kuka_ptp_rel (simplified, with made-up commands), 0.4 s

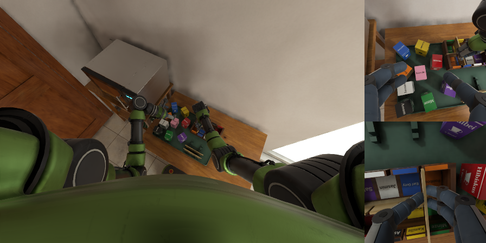R joints -20 12 67 -21 -107 -47, 464 -100 89, -3 13 -99, 43 89 10, 0, tips 0 -8 144, 12 8 146, -12 7 146. L joints 6 -7 116 55 -107 52, 470 117 295, 47 -36 -81, -60 -80 0, 58, tips 0 38 146, 12 -37 146, -12 -37 146. Torso joints 795. Base. Head 5 66. Camera 93 6 1017, 40 4 -91, 9 -100 0

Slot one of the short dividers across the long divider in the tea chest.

R: PTP_REL {A1 -0.24, A2 0.07, A3 -1.56, A4 -0.06, A5 1.78, A6 1.05}
L: PTP_REL {A1 -0.03, A2 0.08, A3 -0.10, A4 -0.01, A5 0.02, A6 0.02}
L: GRIP(58.0)
